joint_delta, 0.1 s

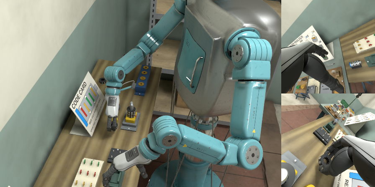R joints 31 16 -51 82 49 -56 -31, 424 -12 854, 1 0 -100, 34 94 0, 33, tips 15 22 124, 21 70 125, 4 70 125. L joints 12 37 9 112 37 -84 6, 457 397 1029, 0 0 -100, -100 0 0, 96, tips 15 12 123, 21 -106 124, 4 -106 125. Torso joints 431. Base. Camera 589 965 1833, -21 -75 -63, -97 24 5

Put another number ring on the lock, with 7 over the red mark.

R522541505595552421494485t502516497i499489498m501495498 B500500500
